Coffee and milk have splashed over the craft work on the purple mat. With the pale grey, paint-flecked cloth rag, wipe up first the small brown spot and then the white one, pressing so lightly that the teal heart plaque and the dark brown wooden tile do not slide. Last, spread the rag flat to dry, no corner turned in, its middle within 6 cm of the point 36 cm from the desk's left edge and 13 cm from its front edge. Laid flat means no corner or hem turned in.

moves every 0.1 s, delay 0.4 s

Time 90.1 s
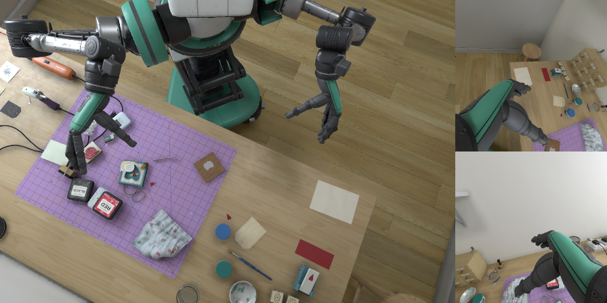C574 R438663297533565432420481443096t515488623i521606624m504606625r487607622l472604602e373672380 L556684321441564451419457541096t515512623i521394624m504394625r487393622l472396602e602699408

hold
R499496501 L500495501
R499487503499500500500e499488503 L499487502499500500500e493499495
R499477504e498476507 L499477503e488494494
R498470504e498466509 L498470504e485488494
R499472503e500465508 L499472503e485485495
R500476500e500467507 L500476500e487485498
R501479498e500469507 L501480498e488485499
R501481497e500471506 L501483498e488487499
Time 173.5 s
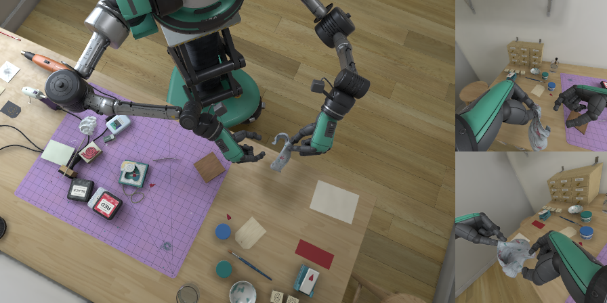C574 R528711317581551529523516404019t515523624i515570625m507544574r490540566l479539560e400683346 L548700311441581499498500600000t515463626i517450625m506455563r490457556l478458551e588703410

hold
hold
hold
hold
hold
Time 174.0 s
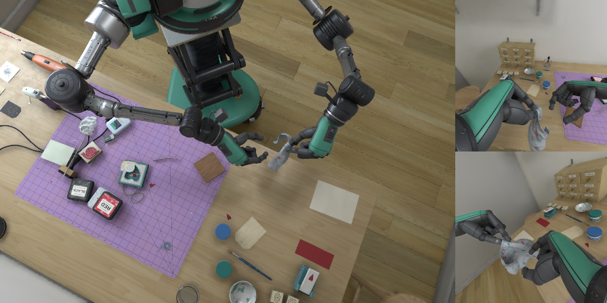C574 R529710317580550533528518406019t515523624i515570625m507544574r490540566l479539560e401682346 L548699311441581503504500600000t515463626i517451625m506455563r490457556l478458551e587702408

hold
hold
hold
hold
hold
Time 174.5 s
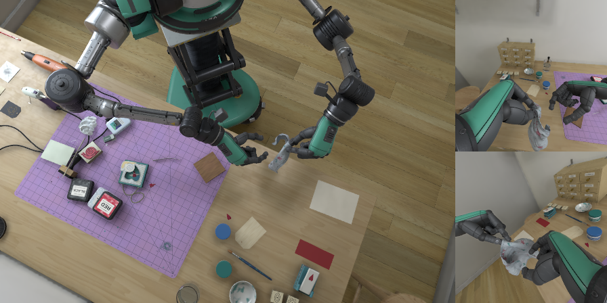C574 R529710317580550533528518406019t515523624i515570625m507544574r490540566l479539560e401682346 L548699311441581503504500600000t515463626i517451625m506455563r490457556l478458551e587702408

hold
hold
hold
R505503503
R511507507
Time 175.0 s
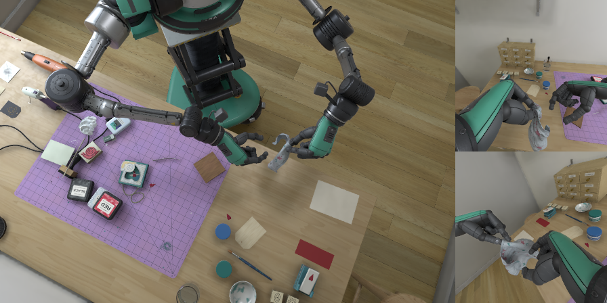C574 R529710317580550533528518406019t515523624i515570625m507544574r490540566l479539560e401682346 L548699311441581503504500600000t515463626i517451625m506455563r490457556l478458551e587702408

R516511509
R517511509
R516510508
R514508507
R511506505
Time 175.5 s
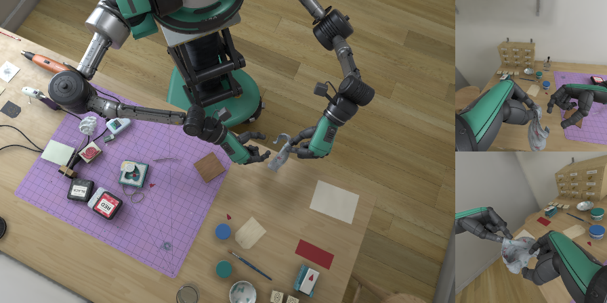C574 R533713319580550533528518406019t515523624i515570625m507544574r490540566l479539560e404684345 L548699311441581503504500600000t515463626i517451625m506455563r490457556l478458551e587702408

R508505504
R504503502
R502501501
hold
hold
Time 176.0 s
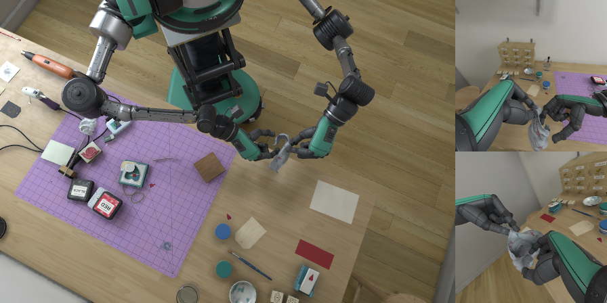C574 R539717322580550533528518406019t515523624i515570625m507544574r490540566l479539560e409687343 L548699311441581503504500600000t515463626i517451625m506455563r490457556l478458551e587702408

hold
Rt500503500i500498500
Rt500506500i500495500
Rt500506500
Rt500505500i500495500
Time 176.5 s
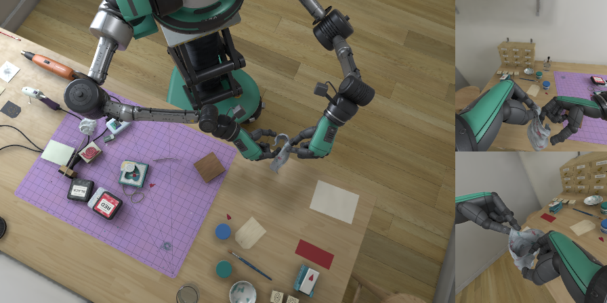C574 R540717322580550533528518406019t515523624i515570625m507544574r490540566l479539560e410688343 L548699311441581503504500600000t515463626i517451625m506455563r490457556l478458551e587702408

Rt500504500i500495500
Rt500504500i500495500
Rt499504500i500494500
Rt500505500i501494500
Rt500505500i501494500
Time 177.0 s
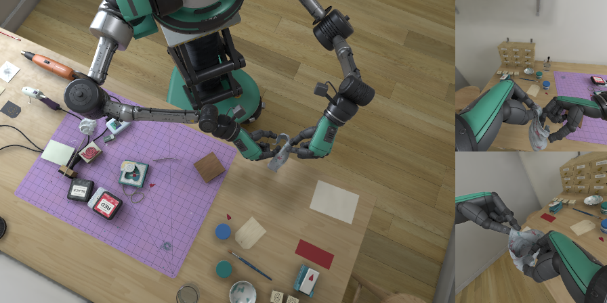C574 R540717322580550533528518406008t515530625i515564626m507544574r490540566l479539560e410688343 L548699311441581503504500600000t515463626i517451625m506455563r490457556l478458551e587702408

Rt500505500i501494500
Rt500505500i501494500
Rt500505500i501494499
Rt500506500i501494499
Rt500508499i501493498
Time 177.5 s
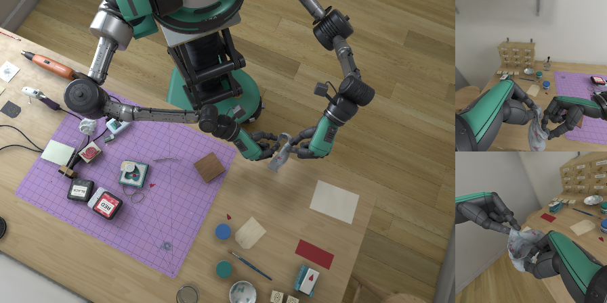C574 R540717322580550533528518406000t515537625i516555626m507544574r490540566l479539560e410688343 L548699311441581503504500600000t515463626i517451625m506455563r490457556l478458551e587702408

Rt500507499i500496499
Rt501509497i501491497m500500499r500500499l500500499
Rt501514495i502486495m500500497r500500497l500500497
Rt502517493i503482493l501500497
Rm500500497r500500497
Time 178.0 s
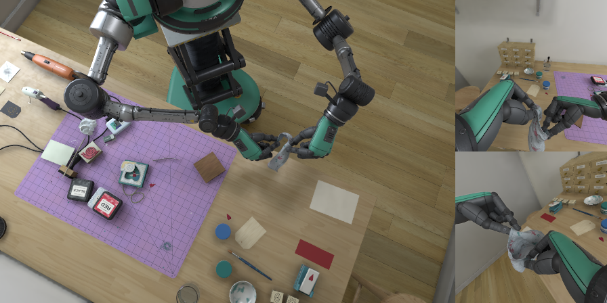C574 R540717322580550533528518406000t515539626i517554626m507544574r490540566l479539560e410688343 L548699311441581503504500600000t515463626i517451625m506455563r490457556l478458551e587702408

Rm500500497r500500497l501501497
Rm500500497
Rm500500497r500500497
Rm500500497r500501497l500500498
Rm500500497l500500498
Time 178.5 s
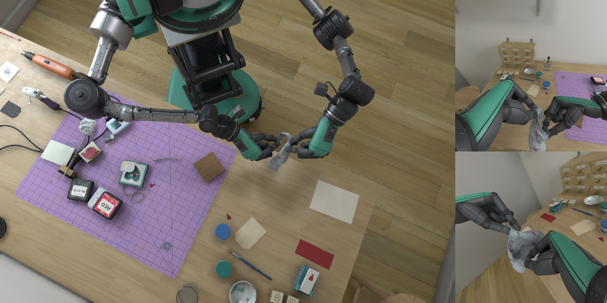C574 R540717322580550533528518406000t515539625i517553626m507544570r490540562l479539556e410688343 L548699311441581503504500600000t515463626i517451625m506455563r490457556l478458551e587702408

Rm500500497r500501497l500501498
Rm500500497l500501498
Rt501517494r500501498
Rm500501498l500501499
Rr500501499
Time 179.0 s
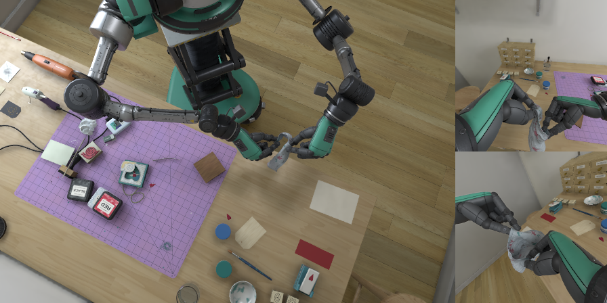C574 R540717322580550533528518406000t515539625i517553626m507544566r490541558l479540553e410688343 L548699311441581503504500600000t515463626i517451625m506455563r490457556l478458551e587702408

Rr500502499
hold
hold
hold
R500500505499505503500 L505502502500498501500
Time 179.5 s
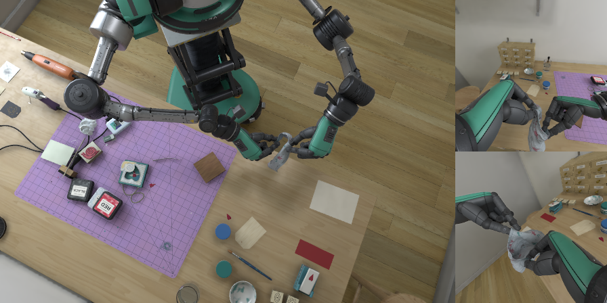C574 R540717322580550533528518406000t515539625i517553626m507545563r490542556l478542551e410688343 L548699311441581503504500600000t515463626i517451625m506455563r490457556l478458551e587702408

R500500508498510506500 L511504504500496501500
R502500511497513506500 L517507506500495502500
R502500512496513506500e514500496 L520509508500495502500e510505517
R502500514496513506500 L521513510500496502500
R502499515496514507500 L521515511499496502500
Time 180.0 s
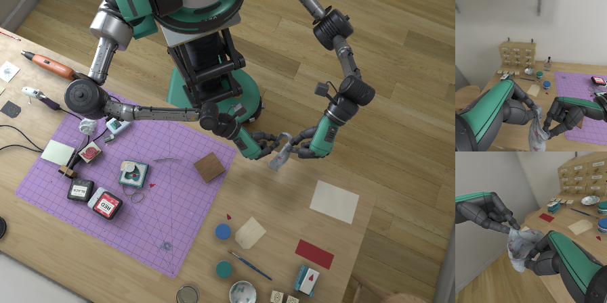C574 R540718323580553527521518404000t515539625i517553626m507545563r490543556l478542551e411688342 L550700312440580501502500600000t515463626i517450625m506455563r490457556l478458551e588703409

R502501516497513507500 L521518513500495502500
R503501516497513506500 L521519514500495502500
R503501515497513506500 L518519515500495502500
R503501515497513507500 L516519515500496502500
R502501514497513507500 L513517515500496502500
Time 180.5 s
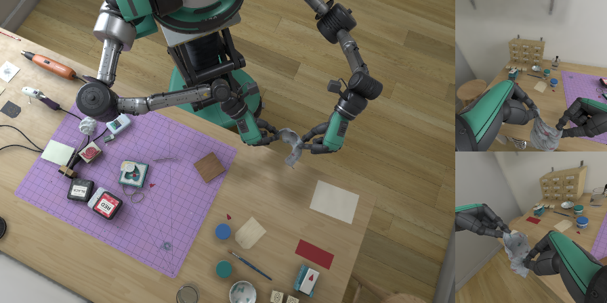C574 R541718329577563505496512401000t515539625i517553626m507545563r490543556l478542551e420689340 L560707316438578496493500600000t515463626i517450625m506455563r490457556l478458551e592708419

R502501513496513507500e534496500 L511515514500495502500
R502501512496513506500e535495501 L509513513500495503500
R502500510497512506500 L507510511500496502500
R501501506499508504500 L503507506500497501500
R501499502
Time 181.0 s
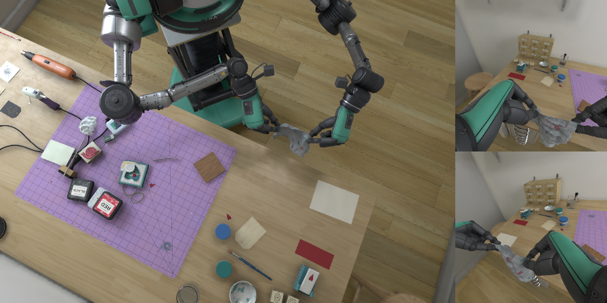C574 R541719336568571484473505404000t515539625i517553626m507545563r490543556l478542551e436689339 L568716323435576490485500599000t515463626i517451625m506455563r490457556l478458551e595713431

L499500500
hold
hold
hold
hold
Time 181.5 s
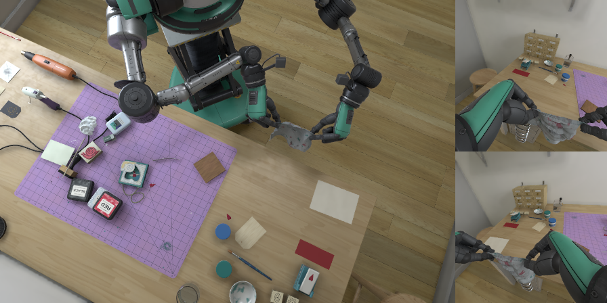C574 R542720338562574474461500408000t515539625i517553626m507545563r490543556l478542551e445688340 L570719326435574487480500598000t515463626i517451625m506455563r490457556l478458551e596714436

hold
hold
hold
hold
hold
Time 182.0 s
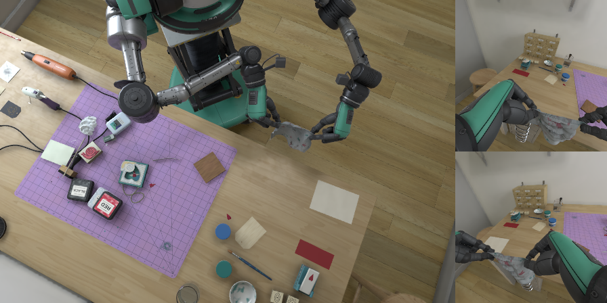C574 R542720338562574474462500408000t515539625i517553626m507545563r490543556l478542551e445688340 L570719326435574487480500598000t515463626i517451625m506455563r490457556l478458551e596714436

hold
hold
hold
hold
R500505500e501525503 L500505500e499506499
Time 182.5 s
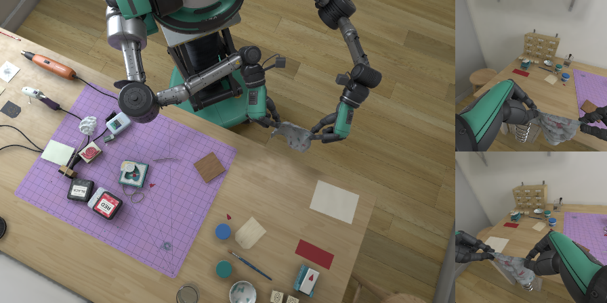C574 R542720338562574474462500408000t515539625i517553626m507545563r490543556l478542551e445688340 L570719326435574487480500598000t515463626i517451625m506455563r490457556l478458551e596714436

R500514500500500501500e502558507 L500514500e498518498
R499526499e505580511 L500525499501500501500e498530496
R500531499e507585515 L501530499e499535496
R500530499500501500500e508578517 L501529499e500535497
R500525500e509567517 L500524500e501531497
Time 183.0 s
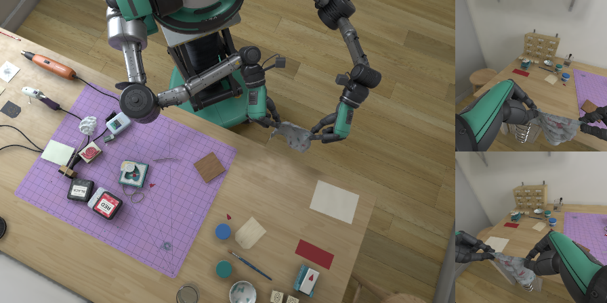C574 R542722338562575475462500408000t515539625i517553626m507545563r490543556l478542551e445698341 L570722326435575487481500598000t515463626i517451625m506455563r490457556l478458551e596717436

R500519501e510557514 L500518501e503528496
R500519502e512556516 L500518501e504528496
R500519501e514557519 L500517500e504529496
R500516501e517557524 L500514500e504528495
R499500499500500500500 L499500499
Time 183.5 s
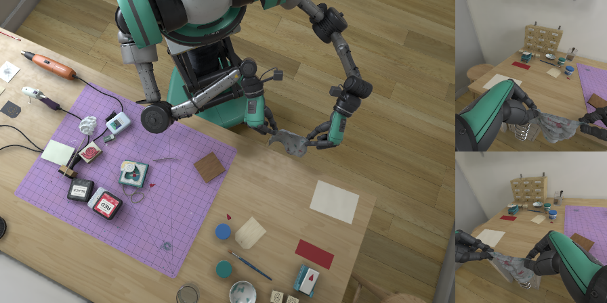C574 R542736338561575475461501408000t515539625i517553626m507545563r490543556l478542551e449735349 L570736326434574488481499598000t515463626i517451625m506455563r490457556l478458551e596734434

hold
R499501496 L500516497
hold
L499501500
hold
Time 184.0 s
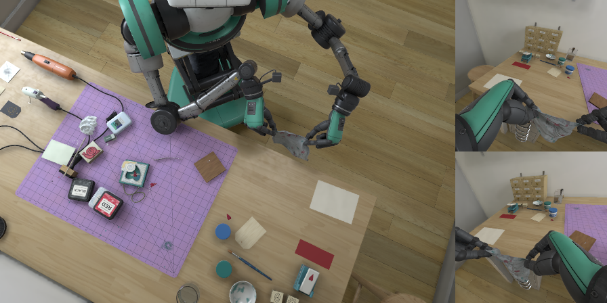C574 R542739337561574473461499408000t515539625i517553626m507545563r490543556l478542551e451746352 L570740326434574488480499598000t515463626i517451625m506455563r490457556l478458551e596740434

hold
L500500499
hold
hold
hold
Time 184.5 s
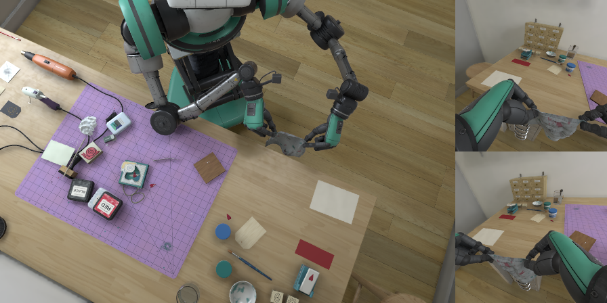C574 R542739337561574473461499408000t515539625i517553626m507545563r490543556l478542551e452745352 L570740326434574488481499598000t515463626i517451625m506455563r490457556l478458551e596740434

hold
hold
hold
hold
hold
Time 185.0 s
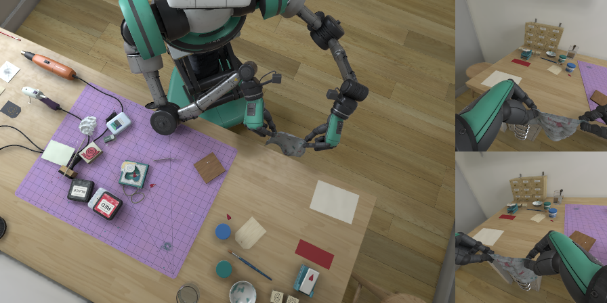C574 R542739337561574473461499408000t515539625i517553626m507545563r490543556l478542551e452745352 L570740326434574488481499598000t515463626i517451625m506455563r490457556l478458551e596740433

hold
hold
hold
hold
hold
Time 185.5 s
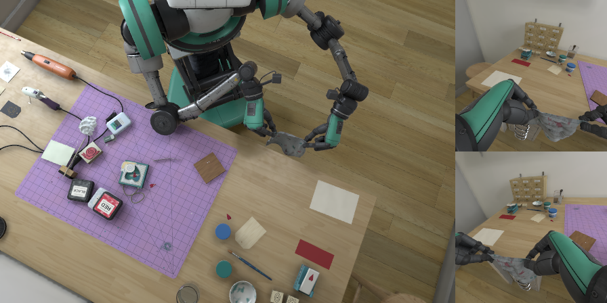C574 R542739337561574473461499408000t515539625i517553626m507545563r490543556l478542551e452745352 L570740326434574488481499598000t515463626i517451625m506455563r490457556l478458551e596740433

hold
hold
L500500500
hold
hold
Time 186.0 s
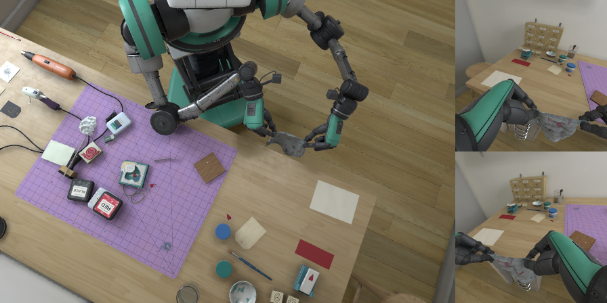C574 R542739337561574473461499408000t515539625i517553626m507545563r490543556l478542551e452745352 L570740326434574488481499598000t515463626i517451625m506455563r490457556l478458551e596740433

hold
hold
hold
hold
hold
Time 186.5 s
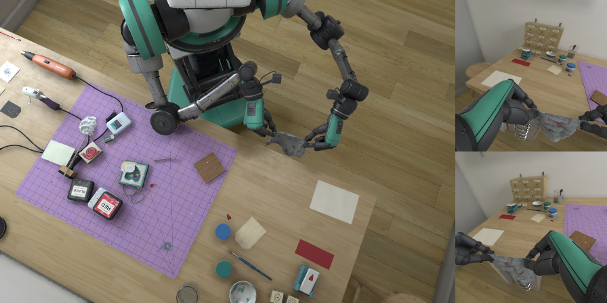C574 R542739337561574473461499408000t515539625i517553626m507545563r490543556l478542551e452745352 L570740326434574488481499598000t515463626i517451625m506455563r490457556l478458551e596740433

hold
hold
hold
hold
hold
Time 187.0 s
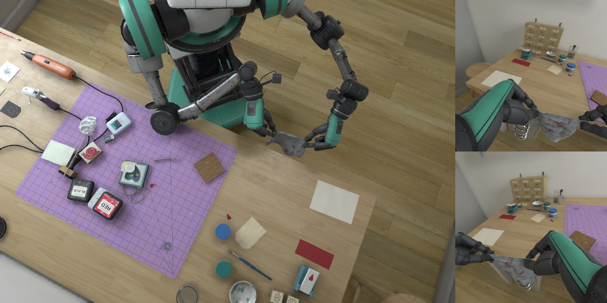C574 R542739337561574473461499408000t515539625i517553626m507545563r490543556l478542551e452745352 L570740326434574488481499598000t515463626i517451625m506455563r490457556l478458551e596740433

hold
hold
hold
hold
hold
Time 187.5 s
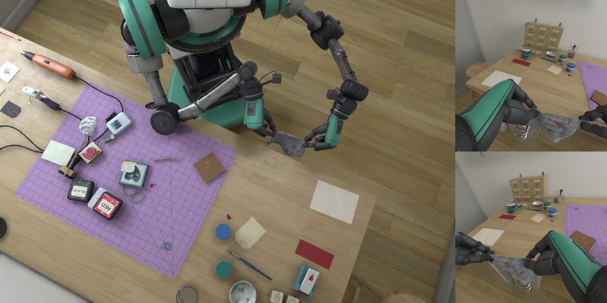C574 R542739337561574473461499408000t515539625i517553626m507545563r490543556l478542551e452745352 L570740326434574488481499598000t515463626i517451625m506455563r490457556l478458551e596740433

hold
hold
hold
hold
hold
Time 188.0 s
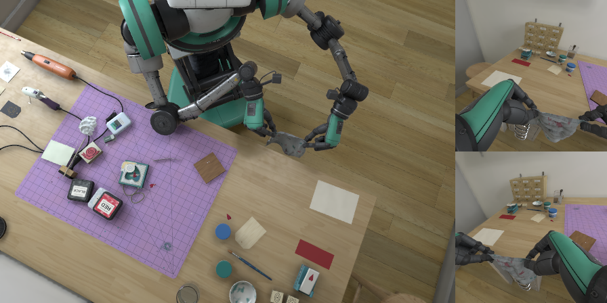C574 R542739337561574473461499408000t515539625i517553626m507545563r490543556l478542551e452745352 L570740326434574488481499598000t515463626i517451625m506455563r490457556l478458551e596740433

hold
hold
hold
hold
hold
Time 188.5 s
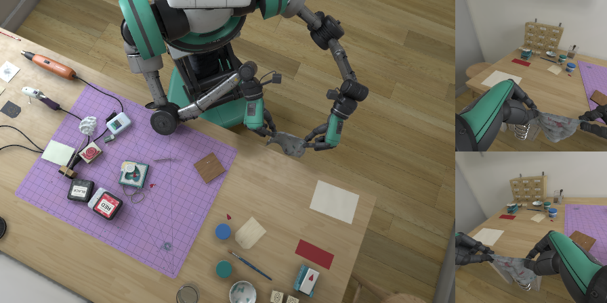C574 R542739337561574473461499408000t515539625i517553626m507545563r490543556l478542551e452745352 L570740326434574488481499598000t515463626i517451625m506455563r490457556l478458551e596740433

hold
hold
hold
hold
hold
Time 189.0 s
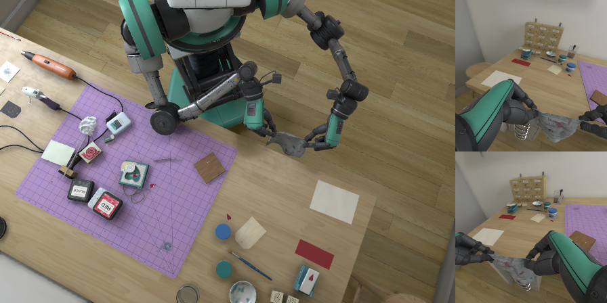C574 R542739337561574473461499408000t515539625i517553626m507545563r490543556l478542551e452745352 L570740326434574488481499598000t515463626i517451625m506455563r490457556l478458551e596740433

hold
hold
R500500500e498493492
Re496481482
R500499499e494470475
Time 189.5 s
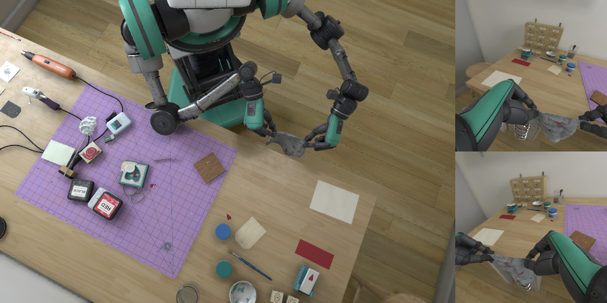C574 R542739337561574473461499408000t515539625i517553626m507545563r490543556l478542551e452745352 L570740326434574488481499598000t515463626i517451625m506455563r490457556l478458551e596740433

Re494465475
R500499500e494463477
Re495463479
R500499500e496461482
Re497461484
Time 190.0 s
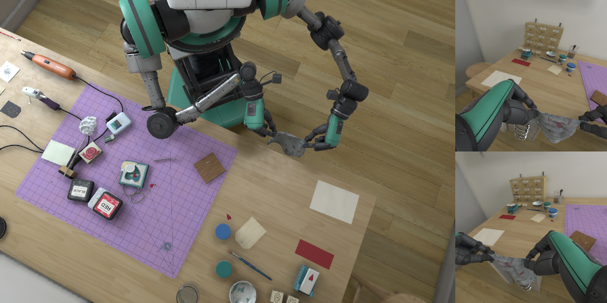C574 R542739337561574473461499408000t515539625i517553626m507545563r490543556l478542551e450735343 L570740326434574488481499598000t515463626i517451625m506455563r490457556l478458551e596740433

R500498500e498459487
Re499466491
hold
hold
hold
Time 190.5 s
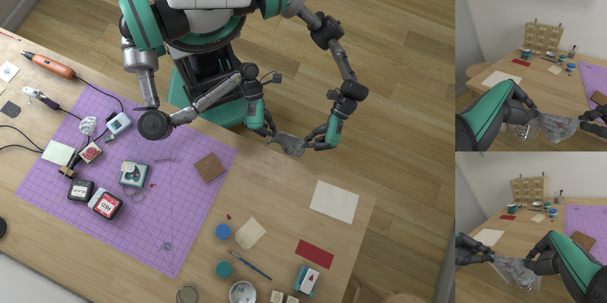C574 R542739337561575473461499408000t515539625i517553626m507545563r490543556l478542551e448715335 L570740326434574488481499598000t515463626i517451625m506455563r490457556l478458551e596740433

R500500500500500499500
hold
hold
hold
hold
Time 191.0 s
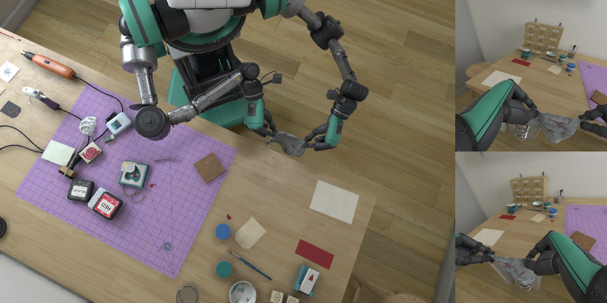C574 R542739337561575474461499408000t515539625i517553626m507545563r490543556l478542551e448711334 L570740326434574488481499598000t515463626i517451625m506455563r490457556l478458551e596740433

hold
hold
hold
hold
hold
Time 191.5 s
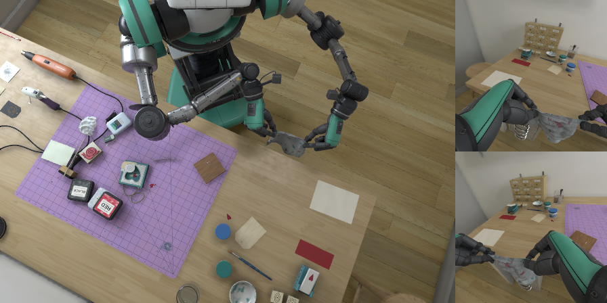C574 R542739337561574473461500408000t515539625i517553626m507545563r490543556l478542551e448711334 L570740326434574488481499598000t515463626i517451625m506455563r490457556l478458551e596740433

hold
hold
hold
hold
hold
